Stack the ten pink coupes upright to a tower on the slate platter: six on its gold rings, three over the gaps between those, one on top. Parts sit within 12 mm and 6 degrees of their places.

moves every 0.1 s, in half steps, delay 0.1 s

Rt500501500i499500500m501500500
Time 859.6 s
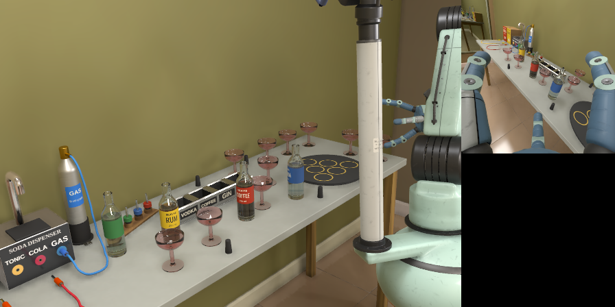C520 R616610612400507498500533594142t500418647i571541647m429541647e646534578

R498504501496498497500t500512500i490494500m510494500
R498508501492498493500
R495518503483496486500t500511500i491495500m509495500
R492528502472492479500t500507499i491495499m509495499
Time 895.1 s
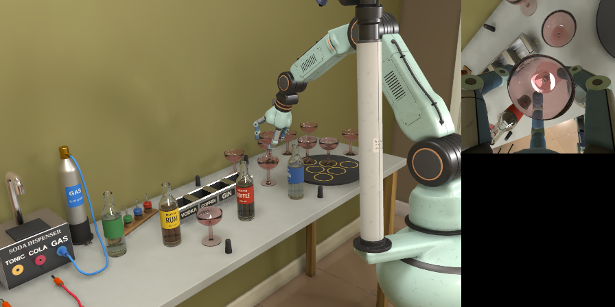C520 R525634655470591529585539465057t500455646i535521647m478512647e589535577

R571498582502522499500
R576508579502522499500
R578516574500520500500
R581524572500520500500
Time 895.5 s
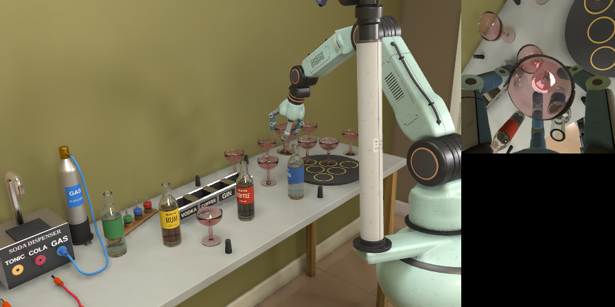C520 R541634673475591533579539452057t500455646i535521647m478512647e593538583

R580532565502520499500
R578540562502520499500
R572550560502518499500
R568560556502516499500
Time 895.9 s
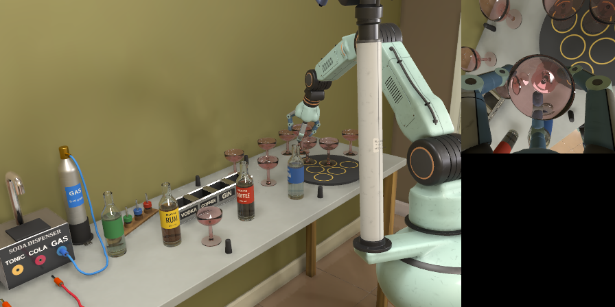C520 R560643689481591537570539440057t500455646i535521647m478512647e598546594

R558564550502512499500
R546558541502510499500
R528546526
R512528514
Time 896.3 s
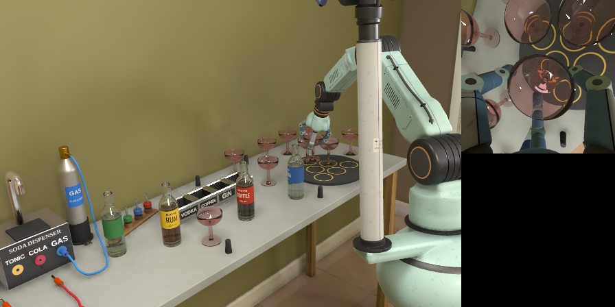C520 R569655697484591538566539435057t500455646i535521647m478512647e600553601

R506512506
R503504501500502500500
hold
hold
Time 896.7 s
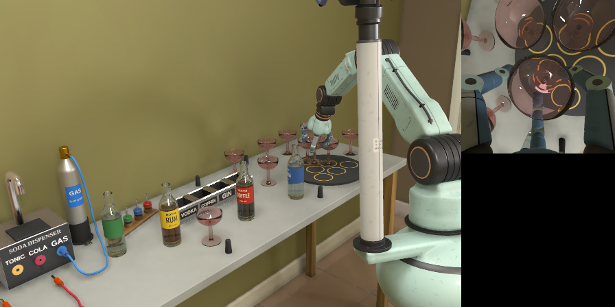C520 R570657698484591539565539435057t500455646i535521647m478512647e600556603

R501508506
R504520511
R505532513
R503536510
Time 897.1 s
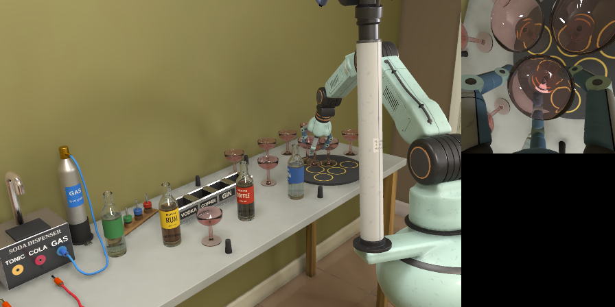C520 R571660700484591539565539435057t500455646i535521647m478512647e600558604

R501528506
R501518502
R500506500
R500502500
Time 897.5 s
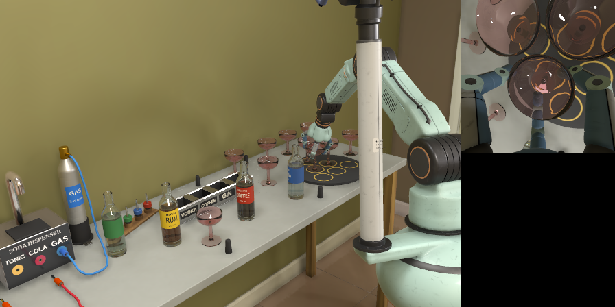C520 R571666701484591539565539435057t500455646i535521647m478512647e600562606

hold
hold
Rt500490500i507504501m496502500
hold
Rt500490500i507504501m497502499
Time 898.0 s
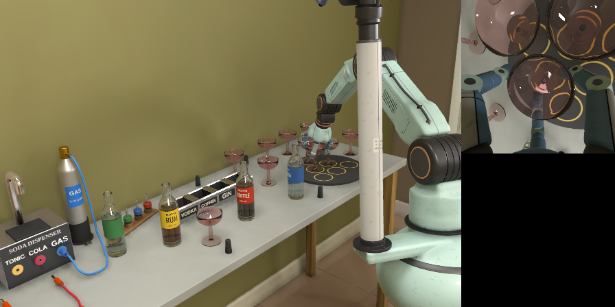C520 R571666701484591539565539435062t500451646i537522647m477512647e600563607

Rt500491499i507504500m497502499
Rt500494500i508504500m496503500
Rm495503501
Rt500499501i506503499m495503500
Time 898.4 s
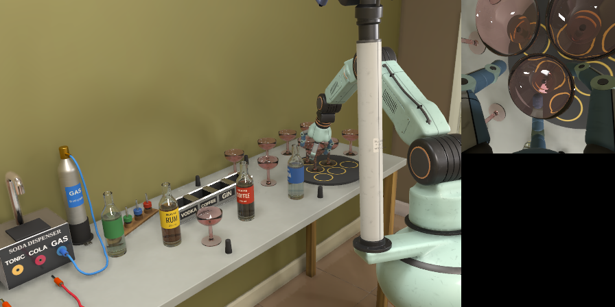C520 R571666701484591539565539435081t500440646i547527648m472515647e600562607

Rt500499501i505503499m495503500
Rt500498501i504502499m496503500
Rm495503500
Rm496503500
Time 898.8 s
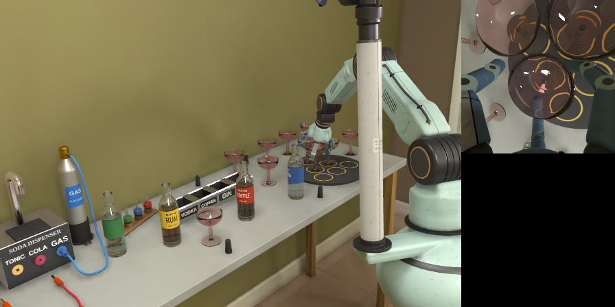C520 R571666701484591539565539435090t500438647i551530647m467519647e600562607

hold
hold
R502490495
R504476486
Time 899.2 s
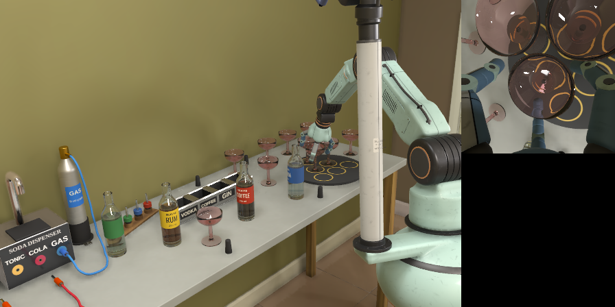C520 R571665701484591539565539435093t500438647i551530647m465521647e600562606

R508452477
R509434467
R502428458501494497500
R491430450503486496500
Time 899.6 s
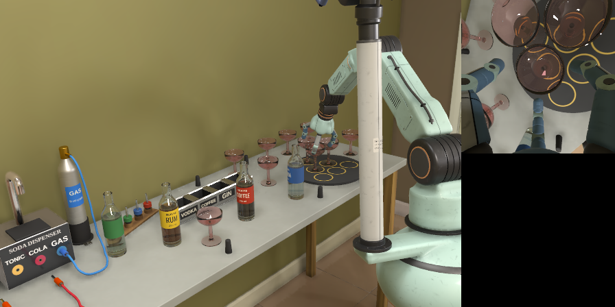C520 R573654695484591539565539435093t500438647i552530647m465521647e602554601

R475432438502478495500
R462434427502474492500
R451440420502470492500
R446446420502468492500
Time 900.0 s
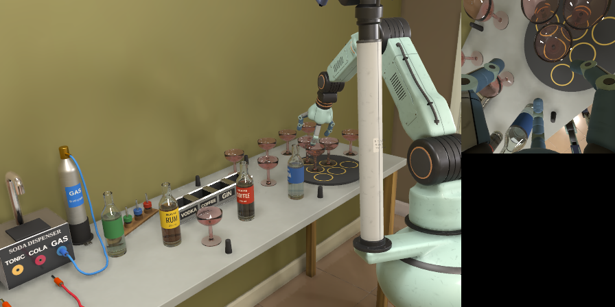C520 R565638679481590539579537451093t500438647i552530647m465521647e602537585

R444454419502464492500
R441458418502464492500
R440466417503464494500
R441472418503464494500
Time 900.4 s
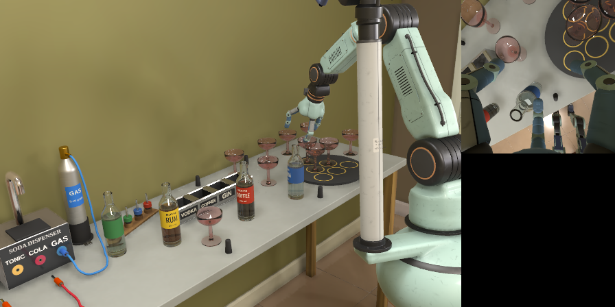C520 R554630663478591536590533471093t500438647i552530647m465521647e601530576

R441480418503462494500
R441486418503462494500
R442492420503462496500
R442496420503462496500
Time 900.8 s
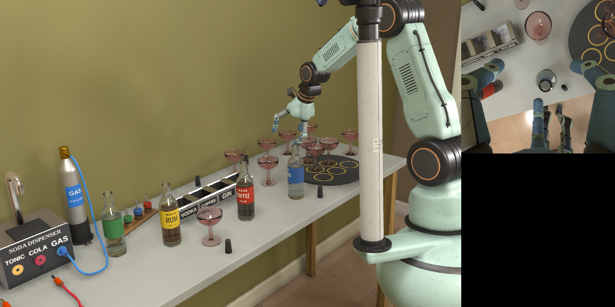C520 R540626643472591532596529502093t500438647i552530647m465521647e601524564

R443500422504464495500
R443504422504464495500
R442506425504462495500
R442508429504464495500
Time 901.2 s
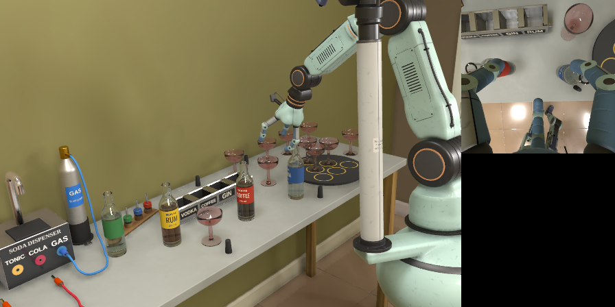C520 R529627628468591528593525525093t500438647i552530647m465521647e600522560

R442512432504464495500
R441514430505464497500
R438516429505462497500
R436516430505462497500
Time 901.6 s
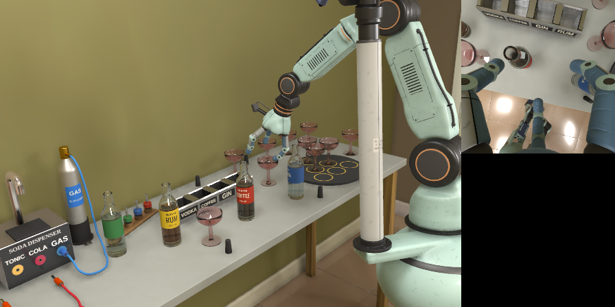C520 R515630611464591522582519554093t500438647i552530647m465521647e595523557

R434520431505464497500
R436524430505464497500
R435530429505462497500
R436536430506464499500
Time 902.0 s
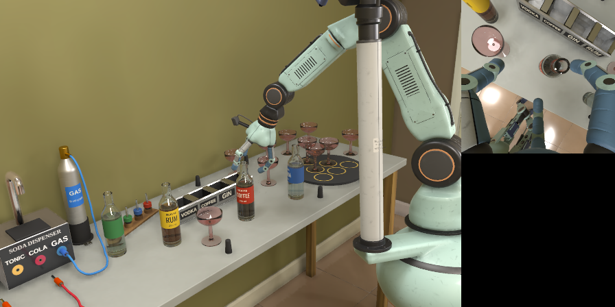C520 R502634598462591516567515573093t500438647i552530647m465521647e589524557

R434542431506464499500
R434550431506466499500
R440552437506468499500
R450548448506474499500
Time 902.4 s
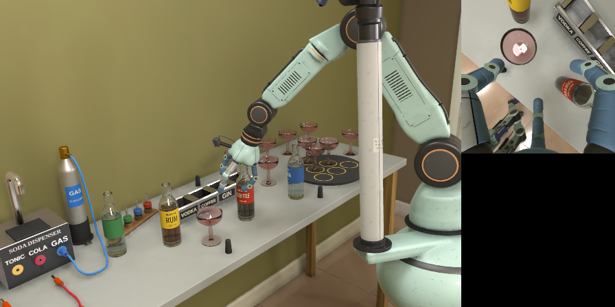C520 R488644583460591511546509589093t500438647i552530647m465521647e577530556

R464536465504482500500
R478524480503488501500
R492510493
hold
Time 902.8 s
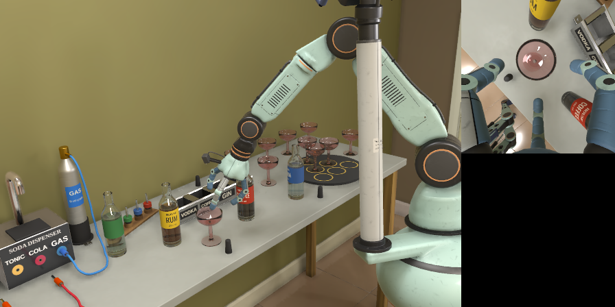C520 R481650576460591509534506594093t500438647i552530647m465521647e569535555

hold
R494510501
R487526501498500501500
R478548501
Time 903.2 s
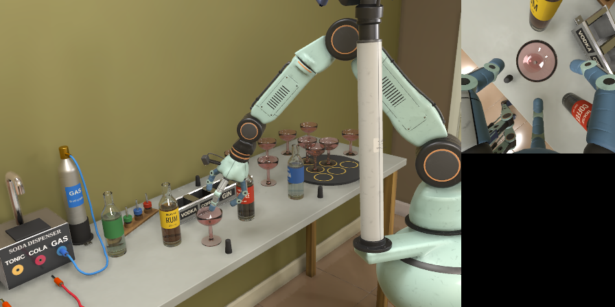C520 R480652576459591508534507594093t500438647i552530647m465521647e568536556

R471562505
R471562505
R477550504
R485534502
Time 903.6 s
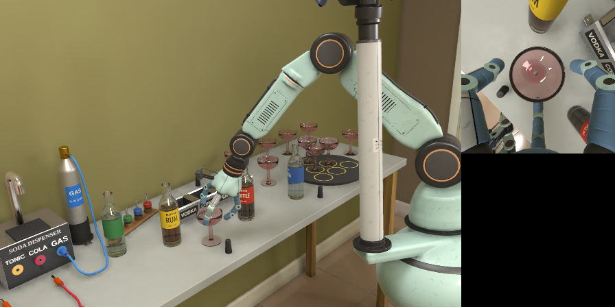C520 R474665577459591508534507594093t500438647i552530647m465521647e557546558

R491522500
R496510500
R498502501
hold
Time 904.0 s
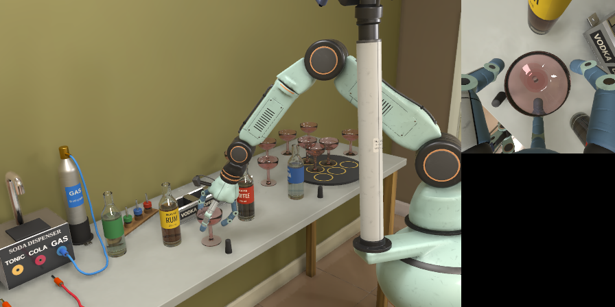C520 R473668577459591508534507594093t500438647i552530647m465521647e555548559

hold
Rt500512501i493496501m504498501
hold
Rt500512500i493496500
Rt500507499i493496500m505497500
Ri493496500m505497500
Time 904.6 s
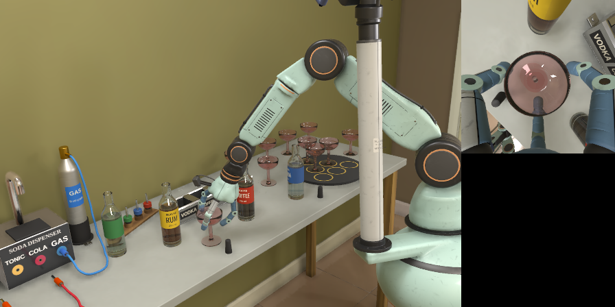C520 R473668577459591508534507594078t500449648i546526647m468519648e556548559

Ri493496500m505497500
Ri494496500m505497500
Rt500501500i493495499m505497499
Rt500503500i493495499m505497499
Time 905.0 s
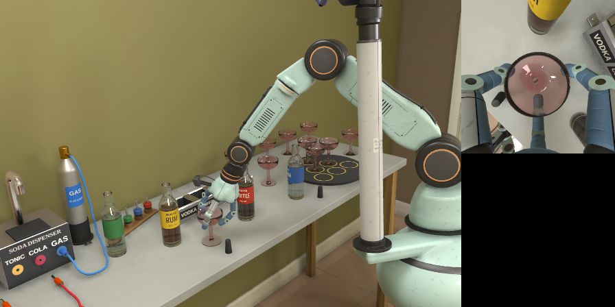C520 R473668577459591508534507594067t500452647i540523647m473516648e556548559

Rt500504500i493495499m504497499
Rt500505500i494494499m504498500
Rt500506500i494493499m505497499
R500498500t500507500
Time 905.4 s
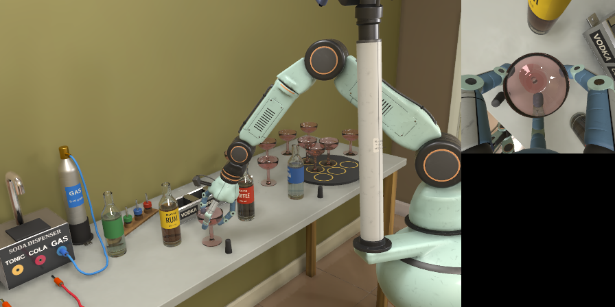C520 R473668577459591508534507594063t500452647i538522647m477514647e556548559

R500490500
R501476502
R502450508498498501500
R503432517
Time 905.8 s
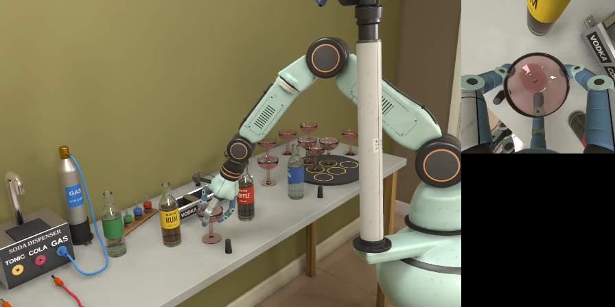C520 R473664577459591508534507594063t500453647i538523647m477514647e557546559

R502432524
R500444525
R500468516
hold
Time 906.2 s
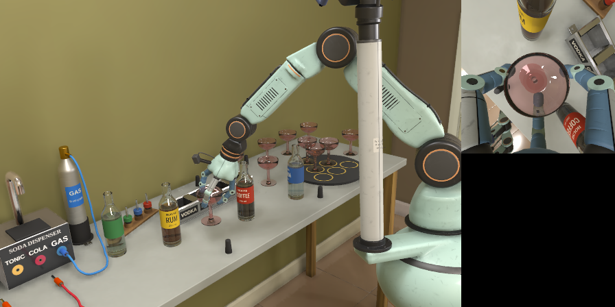C520 R473651582458591507533508594063t500453647i538523647m477514647e563541559

hold
hold
R500500500500502500500
R501496502
R503482510
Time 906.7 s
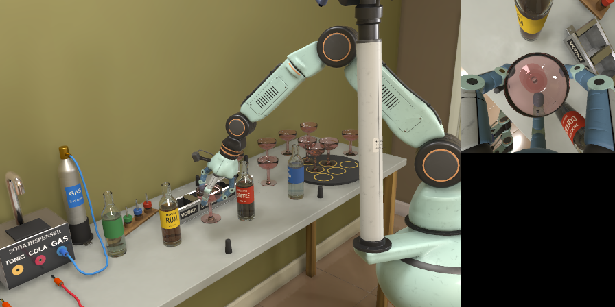C520 R473651582459591507534508594063t500453647i538523647m477514647e564540559

R507464521500502500500
R513442541500504500500
R515424560500506500500
R516424574500508500500
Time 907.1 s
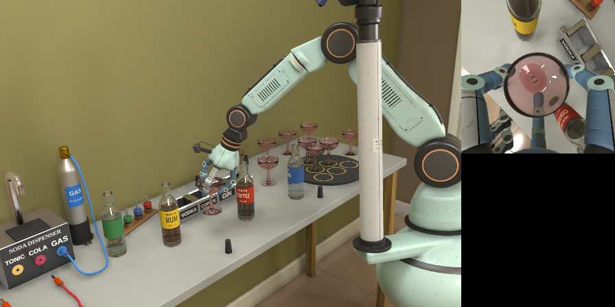C520 R475642589459591508536508593063t500453647i538523647m477514647e569536560

R519432583500512500500
R522448593500514500500
R525464598502514499500
R531480602502516499500
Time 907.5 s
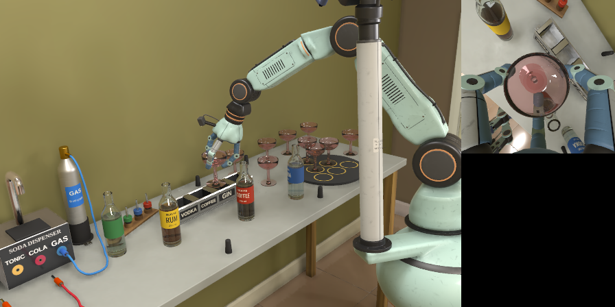C520 R479629605459591511543508590063t500453647i538523647m477514647e573535563

R540490601500518500500
R551498593500518500500
R562502591502518499500
R568502581502518499500
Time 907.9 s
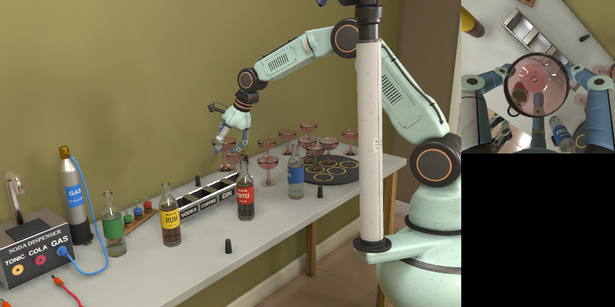C520 R489627629462591516555508583063t500453647i538523647m477514647e578537571

R575502577500520500500
R581504572500520500500
R588506568502520499500
R587508562502518499500
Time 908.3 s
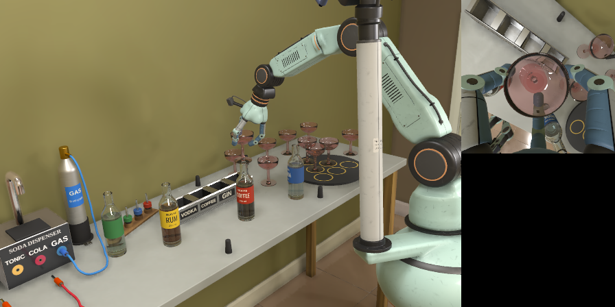C520 R506628645464591522566508574063t500453647i538523647m477514647e584536575

R589510561502518499500
R592512559500520500500
R593514556500520500500
R594516551501520497500
